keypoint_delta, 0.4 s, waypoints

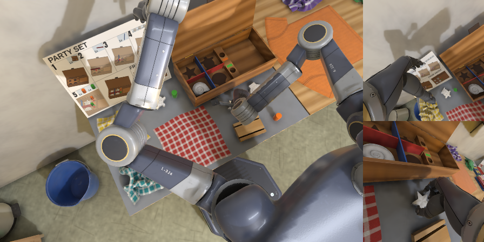R 216 917 382, 0 100 0, 26 0 97, 29, tips 15 16 125, 15 77 125, 6 44 75, -10 40 66, -21 39 60. L -69 529 448, 0 100 0, 47 0 -88, 96, tips 15 12 123, 21 -106 124, 4 -106 125, -13 -107 122, -28 -104 102. Base. Camera 946, -1 95 32, 100 1 0

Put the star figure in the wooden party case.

R499510500499501496501501504t500500500i500500500m500501500r499500499l500501500 L500500500500499500500499500 B500500500
